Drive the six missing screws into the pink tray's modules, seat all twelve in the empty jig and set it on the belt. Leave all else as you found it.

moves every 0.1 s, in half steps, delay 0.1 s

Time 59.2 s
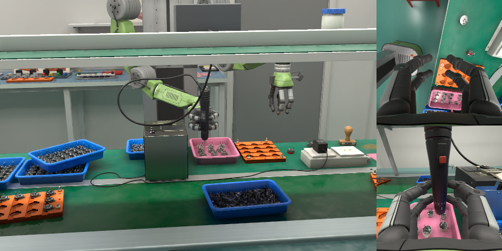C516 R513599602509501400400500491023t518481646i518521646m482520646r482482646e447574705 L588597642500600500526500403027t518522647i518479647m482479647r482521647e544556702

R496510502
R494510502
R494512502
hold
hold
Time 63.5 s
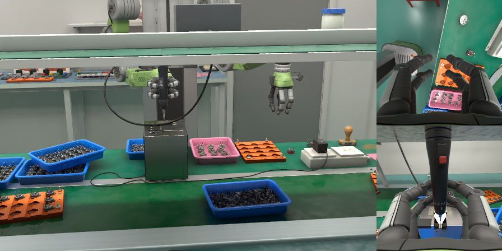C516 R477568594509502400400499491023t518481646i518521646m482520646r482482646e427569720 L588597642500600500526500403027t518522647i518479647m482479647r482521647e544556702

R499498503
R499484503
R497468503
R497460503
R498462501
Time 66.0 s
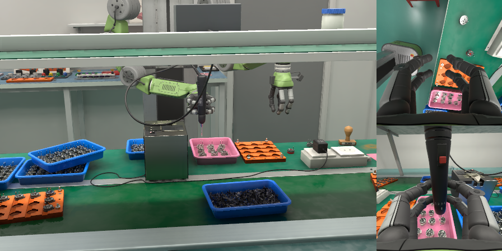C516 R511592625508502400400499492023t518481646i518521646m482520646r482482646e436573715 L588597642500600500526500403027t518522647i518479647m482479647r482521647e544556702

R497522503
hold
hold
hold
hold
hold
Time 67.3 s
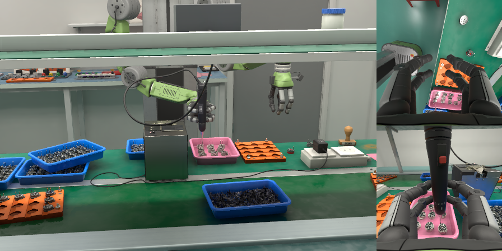C516 R511598625509502400400499491023t518481646i518521646m482520646r482482646e437574714 L588597642500600500526500403027t518522647i518479647m482479647r482521647e544556702

hold
hold
Rt500533482i500453469r500544470
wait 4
R499500503
R499502503
R498502501
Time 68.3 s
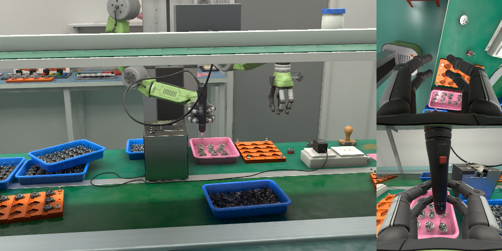C516 R511599625509502400400499491023t518481646i518521646m482520646r482482646e437574714 L588597642500600500526500403027t518522647i518479647m482479647r482521647e544556702

R496504502
R496506502
R496508502
R496508502
R496510502
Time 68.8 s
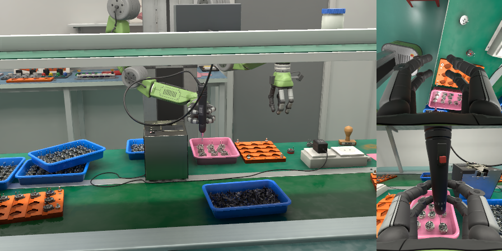C516 R512600625509502400400499491023t518481646i518521646m482520646r482482646e438574714 L588597642500600500526500403027t518522647i518479647m482479647r482521647e544556702

R496510502
R494510502502502499500
R494510502
hold
hold
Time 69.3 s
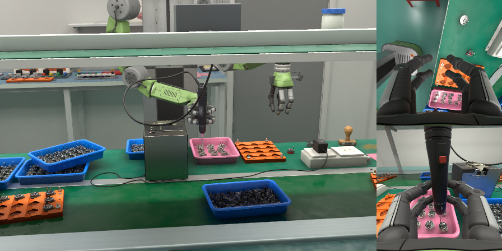C516 R511600625508502400400499492023t518481646i518521646m482520646r482482646e438575714 L588597642500600500526500403027t518522647i518479647m482479647r482521647e545556702

hold
hold
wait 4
R496482502
R496458502
R497434497
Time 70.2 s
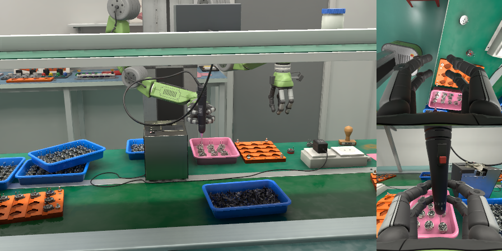C516 R511598625508503400400499492023t518481646i518521646m482520646r482482646e438574714 L588597642500600500526500403027t518522647i518479647m482479647r482521647e545556702

R491426493
R481416486
R472406479
R468402475
R464406472
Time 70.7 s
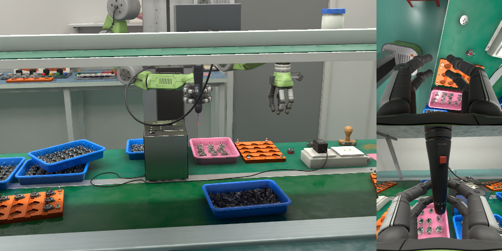C516 R507576621508503400400499492023t518481646i518521646m482520646r482482646e432571716 L588597642500600500526500403027t518522647i518479647m482479647r482521647e544556702

R453420461
R440440449
R428466441
R424486437
R423496435
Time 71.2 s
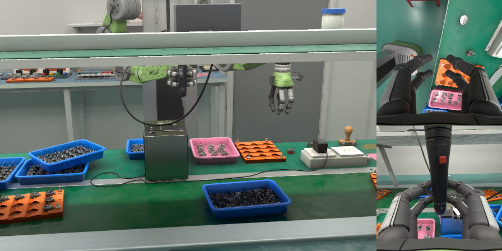C516 R492561607508503400400499492023t518481646i518521646m482520646r482482646e428567718 L588597642500600500526500403027t518522647i518479647m482479647r482521647e545556702

R426500438
R445514456
R467526477
R485520491
R496506500500500500500
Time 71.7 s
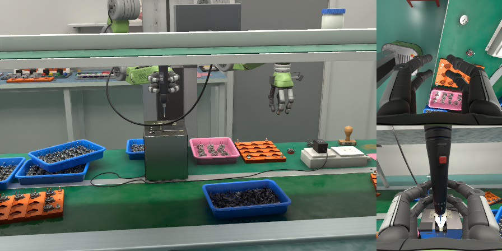C516 R477564594508502400400499492023t518481646i518521646m482520646r482482646e427568719 L588597642500600500526500403027t518522647i518479647m482479647r482521647e544556702

hold
hold
R499498503
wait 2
R499508503
R499516503498500501500
R499516503
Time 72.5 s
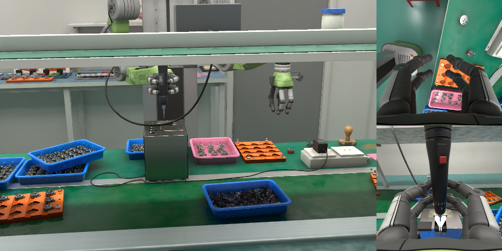C516 R477565594508503400400499492023t518481646i518521646m482520646r482482646e427568719 L588597642500600500526500403027t518522647i518479647m482479647r482521647e544556702

R498510501
R499508503
R499506503
hold
R496498502
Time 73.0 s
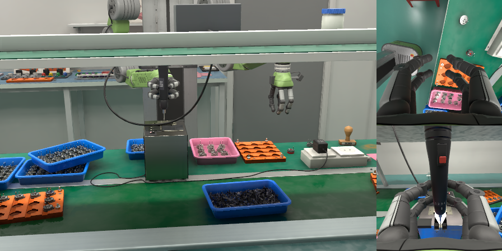C516 R478569594508502400400499492023t518481646i518521646m482520646r482482646e427569719 L588597642500600500526500403027t518522647i518479647m482479647r482521647e544556702

R496484502
R499468503
R499460503
R499464503
R499476503
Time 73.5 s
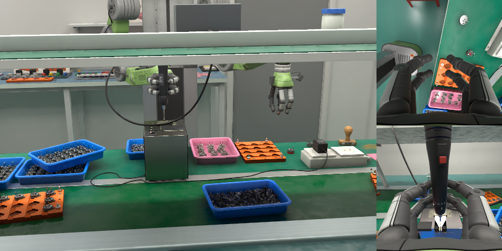C516 R477564594508502400400499492023t518481646i518521646m482520646r482482646e427568719 L588597642500600500526500403027t518522647i518479647m482479647r482521647e544556702

R499490503
hold
hold
R523498503
R552496504
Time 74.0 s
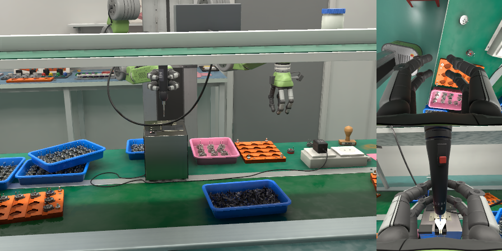C516 R478561594508502400400499492023t518481646i518521646m482520646r482482646e427567719 L588597642500600500526500403027t518522647i518479647m482479647r482521647e544556702

R576496505
R593500504
R598510506
R594520506
R585540506
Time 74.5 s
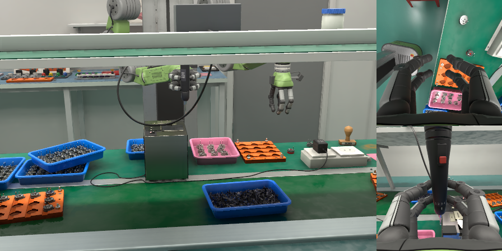C516 R499562595508502400400499492023t518481646i518521646m482520646r482482646e437568710 L588597642500600500526500403027t518522647i518479647m482479647r482521647e544556702

R576554505
R570564505
R570568505
R568568506
R565566505
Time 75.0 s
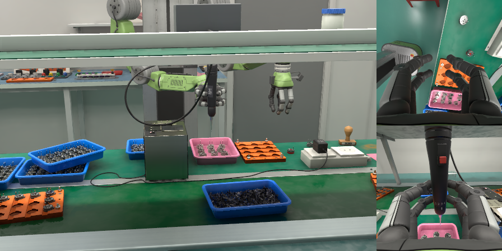C516 R521578596508501400400499492023t518481646i518521646m482520646r482482646e452569701 L588597642500600500526500403027t518522647i518479647m482479647r482521647e544556702

R547560504
R528550504
R512544504
R501538502
R496522502
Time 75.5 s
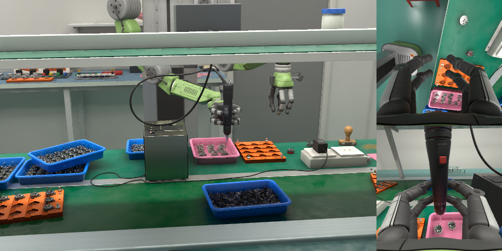C516 R533594596508501400400499492023t518481646i518521646m482520646r482482646e465567696 L588597642500600500526500403027t518522647i518479647m482479647r482521647e544556702

hold
hold
hold
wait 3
R496500502
R496502502
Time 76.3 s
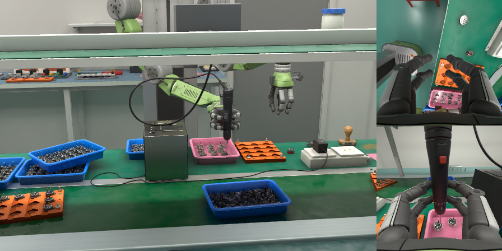C516 R532597596508502400400499492023t518481646i518521646m482520646r482482646e466567695 L588597642500600500526500403027t518522647i518479647m482479647r482521647e544556702

R497504503
R499502503
hold
hold
hold
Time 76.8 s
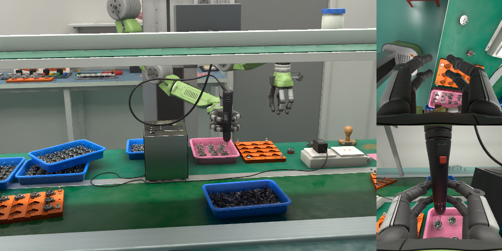C516 R532599596508502400400499492023t518481646i518521646m482520646r482482646e466567695 L588597642500600500526500403027t518522647i518479647m482479647r482521647e544556702

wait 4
R498498501
R496500502
R497502503
R497504503
R496506502
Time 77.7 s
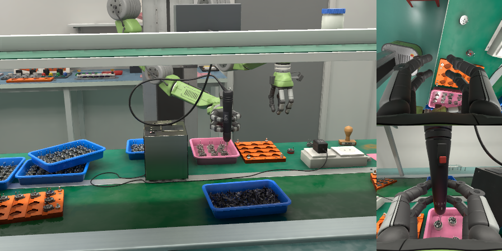C516 R532599596508501400400499492023t518481646i518521646m482520646r482482646e466567695 L588597642500600500526500403027t518522647i518479647m482479647r482521647e544556702

R496508502500500500500
R496510502
R496510502
R494510502
R495512504
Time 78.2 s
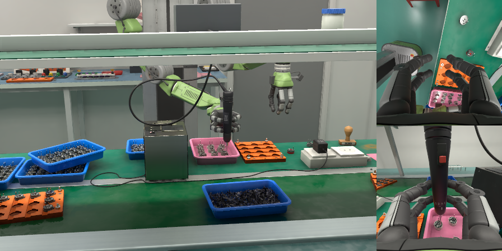C516 R532600596508501400400499492023t518481646i518521646m482520646r482482646e467567695 L588597642500600500526500403027t518522647i518479647m482479647r482521647e544556702

hold
hold
hold
hold
hold
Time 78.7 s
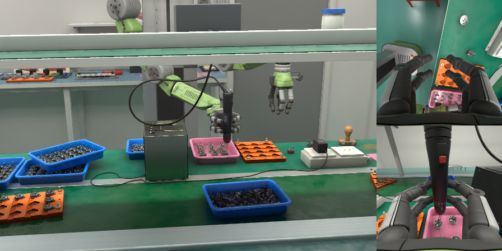C516 R532600596508501400400499492023t518481646i518521646m482520646r482482646e467567695 L588597642500600500526500403027t518522647i518479647m482479647r482521647e544556702

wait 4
R496482502
R496456502
R494432500m500454471
R483430501
R461426501
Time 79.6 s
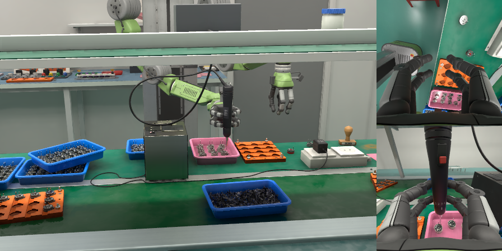C516 R532593596508502400400499492023t518481646i518521646m482520646r482482646e463567697 L588598642500600500526500403027t518522647i518479647m482479647r482521647e544556702

R440424501
R426424501
R422424500
R420426501
R420430505
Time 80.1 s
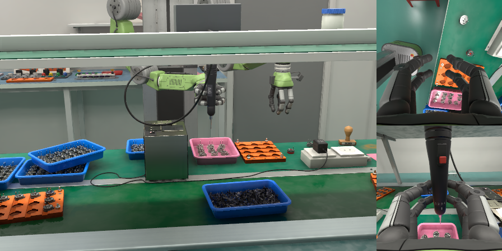C516 R516573596509502400400499491023t518481646i518521646m482520646r482482646e448568704 L588597642500600500526500403027t518522647i518479647m482479647r482521647e544556702

R416438516
R413450526
R414464527500504496500
R417476520502508490500
R428492500505516481500
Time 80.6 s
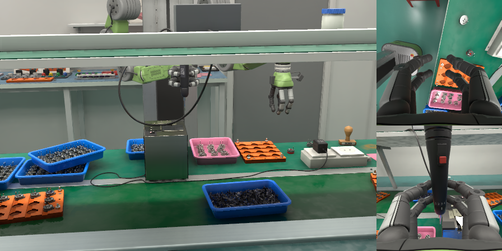C516 R493558600508502400400501492023t518481646i518521646m482520646r482482646e432567715 L588597642500600500526500403027t518522647i518479647m482479647r482521647e544556702

R437502479508522473500
R435506469509526466500
R426508468511530459500
R411510470510538452500
R400510473510544446500
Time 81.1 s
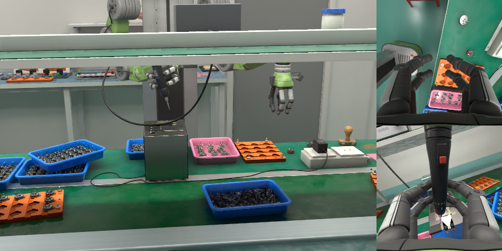C516 R473559595490511401405528513023t518481646i518521646m482520646r482482646e431566715 L588597642500600500526500403027t518522647i518479647m482479647r482521647e544556702

R392516476508548440500
R387520480504552438500
R386522487502556436500
R389524494500558437500
R392526502497560441500
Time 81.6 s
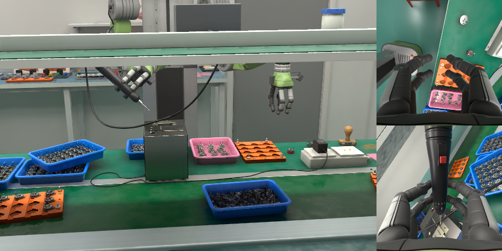C516 R443565588459532414450570550023t518481646i518521646m482520646r482482646e434566708 L588597642500600500526500403027t518522647i518479647m482479647r482521647e544556702

R397528508495562441500
R402532515493564442500
R409532521489566444500
R415532525488568446500
R420534527487568449500
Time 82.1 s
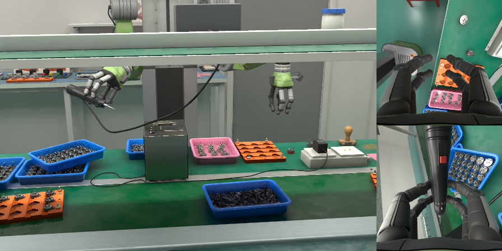C516 R415574591442556441527581552023t518481646i518521646m482520646r482482646e433564699 L588597642500600500526500403027t518522647i518479647m482479647r482521647e544556702

R428538530487570453500
R433538532487570453500
R438536533486572456500
R443536535487574458500
R449534534487574460500
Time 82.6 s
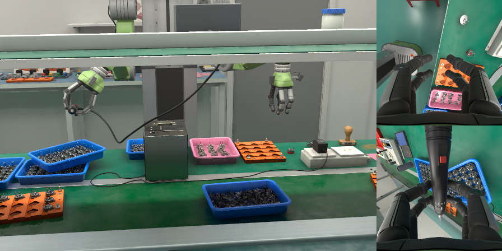C516 R395585600444578471581559503023t518481646i518521646m482520646r482482646e429563691 L588597642500600500526500403027t518522647i518479647m482479647r482521647e544556702

R454534535486574461500
R459532532486574462500
R463530531489574463500e469490478
R465528530490576465500e467490479
R469528528491574467500e468494485
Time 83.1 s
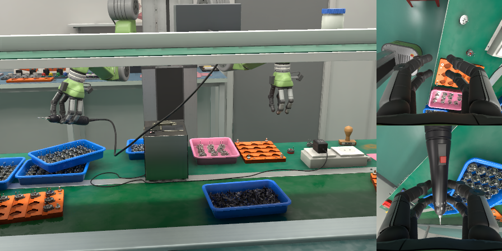C516 R383596609465593493575523438023t518481646i518521646m482520646r482482646e421562685 L588597642500600500526500403027t518522647i518479647m482479647r482521647e544555702

R473522524492568471500
R476514521495564472500
R480512519496556476500
R484512513496546480500
R489526509498530486500
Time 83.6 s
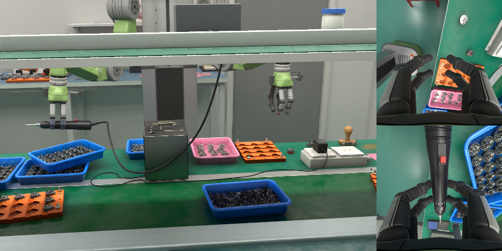C516 R377603615490599501526503403023t518481646i518521646m482520646r482482646e413562683 L588597642500600500526500403027t518522647i518479647m482479647r482521647e544556702

R494544507498518490500
R498562505499514492500
R496568506500514494500 L498500501
R496558506498512494500 L490498496501496497500
R497544503498508496500 L476498490502492495500
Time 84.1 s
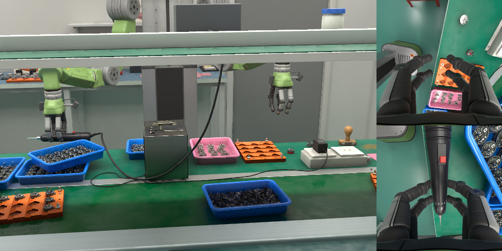C516 R375617617500600501505501400023t518481646i518521646m482520646r482482646e411567683 L588597642500600500526500403027t518522647i518479647m482479647r482521647e544556702

R499528503499504498500 L452498479503486492500
R499516503 L429496465504478488500
R501512502 L408496452506472484500
R501512502t500526488i500462480m500463481r500536479 L394496445508468484500e466486465
R501508502t500509497i500486495m500486496r500514495 L386496441510466483500
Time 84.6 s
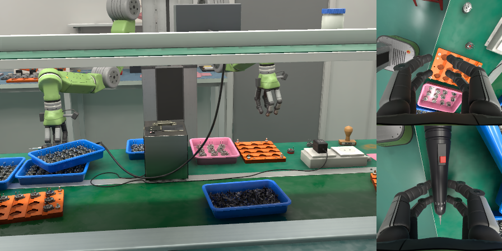C516 R375625617501600500501500400023t518481646i518521646m482520646r482482646e411569684 L573597634509599505542500409027t518522647i518479647m482479647r482521647e538557699

Rt500499500i500500501m500500501r500500501 L386496441510464483500
Rt500499500i500501500m500501500r500499500 L386498441513464484500
Rt500499500i500501500m500501500r500499500 L388496441513464486500
R501496502t500498499i500501499m500501499r500499499 L396498444512468486500
Rt500494499i500505499m500505499r500495499 L407504450511472489500
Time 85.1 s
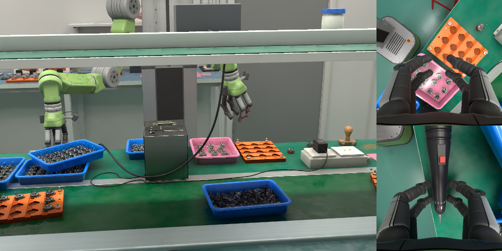C516 R375627617501600500501500400029t518479647i518523647m482523647r482479647e411569685 L541596617522595522570500428027t518522647i518479647m482479647r482521647e527548680

Rt500490500i500510500m500510500r500490500 L430526462508478494500
R502494504t500492500i500508500m500508500 L455552476506484498500
R502476504i500504500m500504500 L478572490502492499500
R502458504t500499500m500501500r500498500 L495576498
R502448506 L503566503
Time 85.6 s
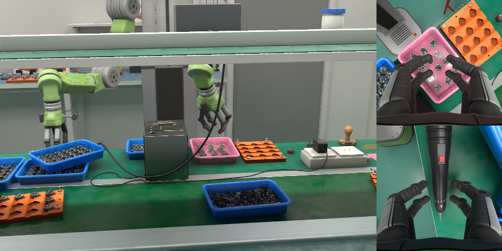C516 R374625617501600500501500400047t518469646i518532646m482531646r482470646e411569685 L524606608524591534582500442027t518522647i518479647m482479647r482522647e519547663

R501442508 L506546504
R500432515 L503524503
R499422522
R500418526
R500420526
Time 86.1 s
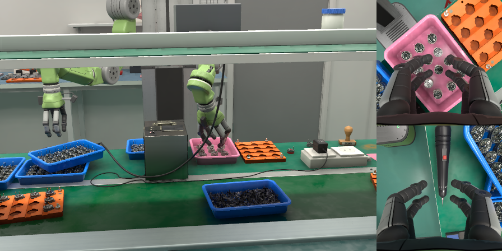C516 R374608620501600500501500400047t518469646i518531646m482531646r482469646e410564685 L524617608524591534581500442027t518522647i518479647m482479647r482521647e519552663

R500434522
R502454514
R501476508
hold
hold
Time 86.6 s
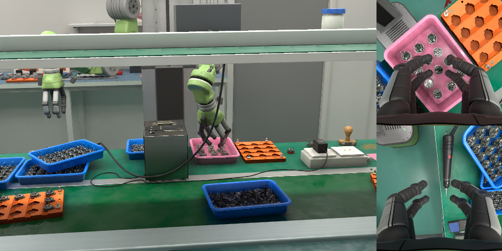C516 R374593624501600500501500400047t518469646i518531646m482531646r482469646e410557687 L524617608524591533581500442027t518522647i518479647m482479647r482521647e519553663

L502498504
hold
hold
R503498503 L503498503
R505498502 L504498505
hold
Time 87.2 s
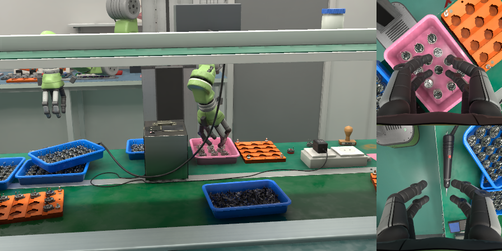C516 R374593624501600500501500400047t518469646i518531646m482531646r482469646e410556687 L524617608524591533581500442027t518522647i518479647m482479647r482521647e519553663

L503498503
R502498504
hold
L502506504
L502520504
L502528504
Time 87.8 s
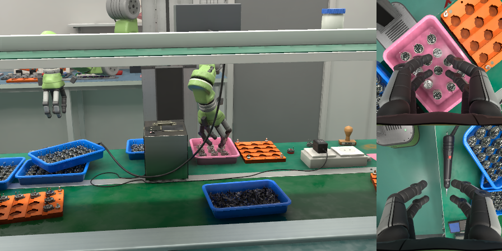C516 R374593624501600500501500400047t518469646i518531646m482531646r482469646e410556687 L524618608524591533581500442027t518522647i518479647m482479647r482521647e519553664

L502530506
L503522503t500495500i500505500m500505500r500495500
L502510504
L501502502t500495500i500506500m500506500r500495500
Lt500499499i500502499m500502499r500498499
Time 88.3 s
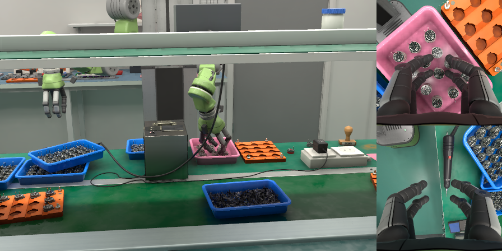C516 R374593624501600500501500400047t518469646i518531646m482531646r482469646e410556687 L525624608524591534581500442021t518518647i518481647m482481647r482519647e519554663

Lt500497498i500505497m500507497r500493497
Lt500496498i500507497m500509496r500491496
Lm500509497r500491497
Li500503499
L502488504
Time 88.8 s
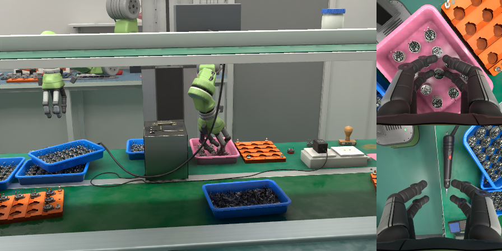C516 R374593624501600500501500400047t518469646i518531646m482531646r482469646e410556687 L524625608524591533581500442007t518513645i518490644m482482646r482518646e519554663

L502468504
L513454505500498500500
L533448512
L567458520500496500500
L604480530500494500500
